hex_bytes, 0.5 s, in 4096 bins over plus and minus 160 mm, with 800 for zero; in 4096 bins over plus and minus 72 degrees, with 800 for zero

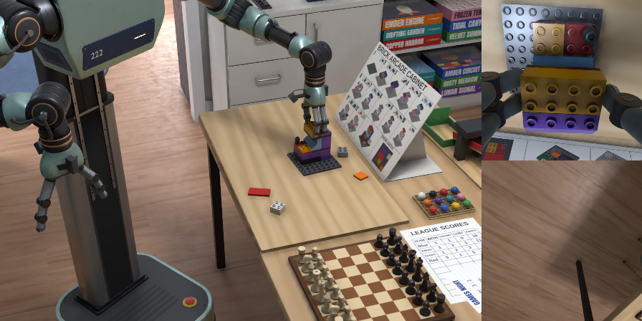R -376 781 1063, 0 100 0, 64 0 77, 126, tips 0 -75 146, 12 74 147, -12 74 147. L 186 980 1703, -1 100 0, -34 0 94, 58, tips 0 38 145, 12 -36 146, -12 -36 146. Base. Camera 1107, -2 54 84, 100 3 0

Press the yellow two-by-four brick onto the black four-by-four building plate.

8027FC8008008008000008008008008008008008008008008008008008008008000DA800B06866800532847800532846800800800
